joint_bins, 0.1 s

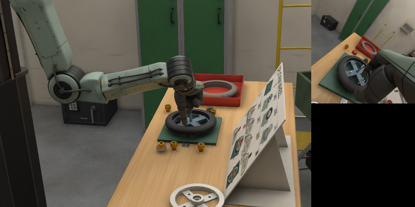R joints -17 8 96 44 -95 -75, 451 277 101, -2 13 -99, -17 98 13, 28, tips 20 24 149, 20 89 150, 8 52 89, -13 48 80. Torso joints 828. Camera 1049 -1080 804, -42 81 -41, 89 45 -5

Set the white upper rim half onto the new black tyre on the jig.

137 124 134 124 133 137 61 128 128 128 128 128 128 128 128 128 128 128 128 128
